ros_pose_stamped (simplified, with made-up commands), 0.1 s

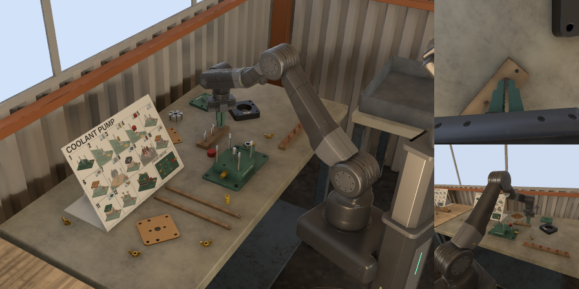R 715 -4 41, 0 0 -100, -45 -89 0, 6. Base. Camera -678 1226 1169, 63 -55 -55, -65 -76 1
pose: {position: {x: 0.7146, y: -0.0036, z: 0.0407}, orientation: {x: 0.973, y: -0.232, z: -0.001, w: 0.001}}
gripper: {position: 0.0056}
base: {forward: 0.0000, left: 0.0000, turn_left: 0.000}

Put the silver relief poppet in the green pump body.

pose: {position: {x: 0.7150, y: -0.0042, z: 0.0458}, orientation: {x: 0.973, y: -0.232, z: 0.000, w: 0.001}}
gripper: {position: 0.0000}
base: {forward: 0.0001, left: -0.0001, turn_left: 0.000}
